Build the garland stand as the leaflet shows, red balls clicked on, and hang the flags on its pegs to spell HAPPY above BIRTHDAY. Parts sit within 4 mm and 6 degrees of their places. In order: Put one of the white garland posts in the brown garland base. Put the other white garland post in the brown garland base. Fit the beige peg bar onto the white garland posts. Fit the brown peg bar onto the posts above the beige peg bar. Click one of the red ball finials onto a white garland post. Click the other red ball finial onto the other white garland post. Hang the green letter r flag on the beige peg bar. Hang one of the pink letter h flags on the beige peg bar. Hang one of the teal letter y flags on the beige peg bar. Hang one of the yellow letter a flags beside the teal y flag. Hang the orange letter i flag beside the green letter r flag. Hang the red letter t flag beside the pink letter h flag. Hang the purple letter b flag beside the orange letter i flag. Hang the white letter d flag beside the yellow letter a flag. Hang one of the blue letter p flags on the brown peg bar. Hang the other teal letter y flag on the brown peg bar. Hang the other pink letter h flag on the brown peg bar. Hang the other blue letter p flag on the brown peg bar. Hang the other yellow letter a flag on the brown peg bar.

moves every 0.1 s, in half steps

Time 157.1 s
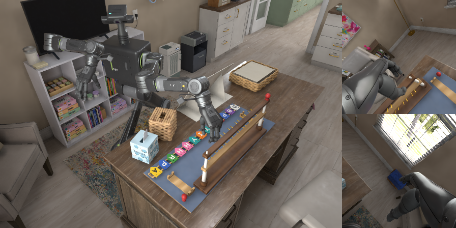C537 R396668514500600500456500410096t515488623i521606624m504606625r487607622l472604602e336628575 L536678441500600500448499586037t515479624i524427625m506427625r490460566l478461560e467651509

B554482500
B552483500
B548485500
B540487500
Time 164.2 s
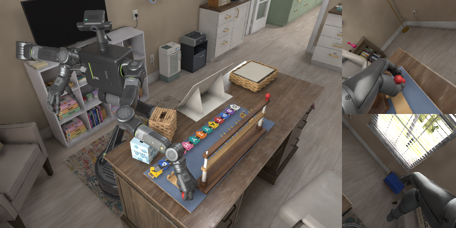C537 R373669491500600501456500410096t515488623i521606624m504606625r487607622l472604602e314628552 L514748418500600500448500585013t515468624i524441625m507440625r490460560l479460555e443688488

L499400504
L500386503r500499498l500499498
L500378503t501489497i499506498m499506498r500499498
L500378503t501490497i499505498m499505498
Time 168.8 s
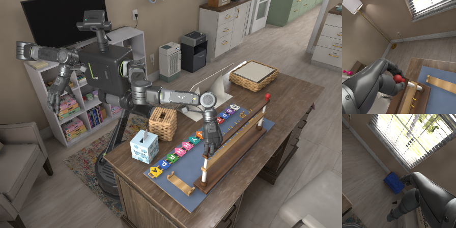C537 R373669491500600501456500410096t515488623i521606624m504606625r487607622l472604602e314628551 L538694437500600500489500599010t516466624i525444624m507440625r490457556l478458551e467651487

L500518503
L500516503
L499514504i497507497m499515493
hold
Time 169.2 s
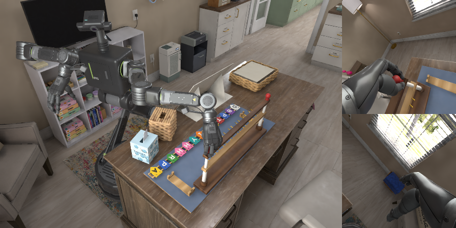C537 R373668491500600500456500410096t515488623i521606624m504606625r487607622l472604602e314628551 L538695437500600500489500599008t517466624i524447623m507440625r490457556l478458551e467652487

hold
L503514503
hold
hold
hold
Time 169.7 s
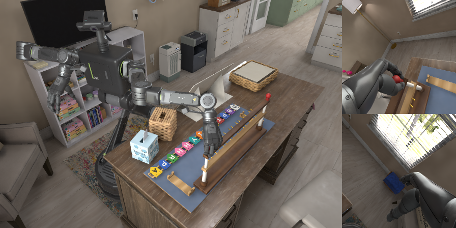C537 R373668491500600500456500410096t515488623i521606624m504606625r487607622l472604602e314628551 L538695437500600500489500599009t517466624i523446624m508440625r490457556l478458551e467652487

L500506503t499486495i499503499m499508497
L500500503t500499500i500501500m500501500
L500496503t500501500i500499500m500499500
L499492504t500501500i500498500m500499500
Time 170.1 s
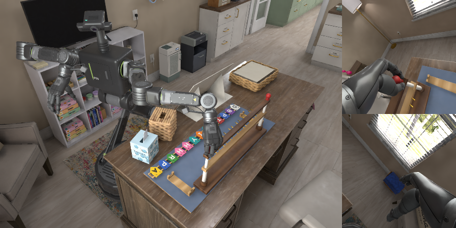C537 R373669491500600501456500410096t515488623i521606624m504606625r487607622l472604602e314628551 L538694437500600500489500599012t516468625i523445624m508438626r490457556l478458551e467652487

Lt500501500i500497500m500498500
L496494504499500499500t500502500i500497500
L497494503500500494500t500508499i500490500m500492499r500502503l500501503
L497490503501500490500t499508500i501489501r500501503
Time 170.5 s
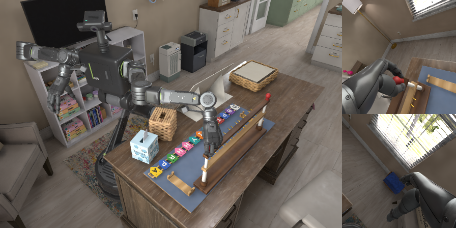C537 R373668491500600501456500410096t515488623i521606624m504606625r487607622l472604602e314628552 L538693437500600500489500599016t516470625i523442624m508436626r490457556l478458551e466651487

L497488503505500486500t499505500i501490501m499495500r500502507l501502506
L496486502506502481500r500501505l501501503
L494486500505502477500r500500504l500500503
L492488500506500473500r500500502l500500502
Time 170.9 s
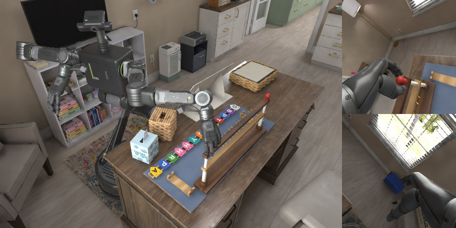C537 R373668491500600501456500410096t515488623i521606624m504606625r487607622l472604602e314628552 L538691437512599503490498599032t515477624i524431625m507429625r490459563l478460556e461652486

L492492500507500471500r500500502
L492494500507500471500
L494496500506502476500r500501501l501500501
L496498502503500481500
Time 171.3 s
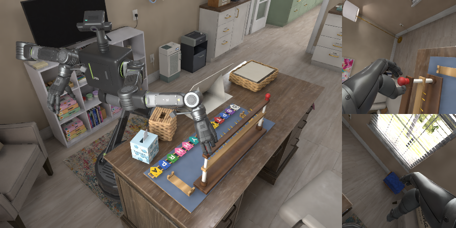C537 R373669491500600501456500410096t515488623i521606624m504606625r487607622l472604602e314628552 L538688436533594508489495599032t515477624i524430625m507429625r490459565l478460559e452657485

L497498503504500487500r500500501
L497498503502500491500l500501501
hold
hold
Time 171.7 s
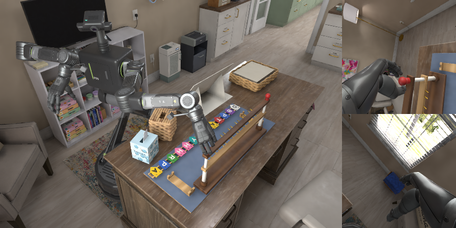C537 R373668491500600501456500410096t515488623i521606624m504606625r487607622l472604602e314628552 L538688436540591509489495599032t515477624i524430625m507429625r490460566l479461560e449659484

hold
Lt500495500i500504500m500505500
hold
Lt500495500i500504500m500505500
Lt500496500i500504500m500505500
